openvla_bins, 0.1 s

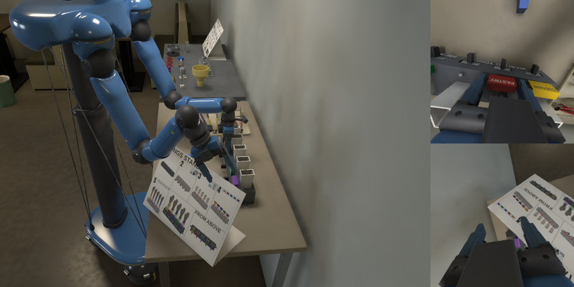R 19 98 1015, 48 81 34, -88 41 26, 79. L 56 5 1526, -3 81 58, -10 -58 81, 71. Base. Camera 992, 4 -81 -58

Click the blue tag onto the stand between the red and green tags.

126 117 143 127 129 122 214 128 128 128 128 128 128 193 128 128 128
